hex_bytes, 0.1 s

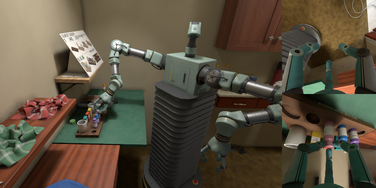R -298 603 983, -57 79 -22, -3 -30 -95, 17, tips 0 -19 146, 16 10 146, -11 6 143. L 374 607 537, 0 100 0, 8 0 -100, 60, tips 0 38 146, 33 -19 146, -33 -19 146. Base. Camera 1511, 2 43 90, 100 -4 0

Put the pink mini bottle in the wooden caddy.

80B7FD80C800800800FB4800800800800800800800800800800800800800800800943800800800800800800800800800800800800
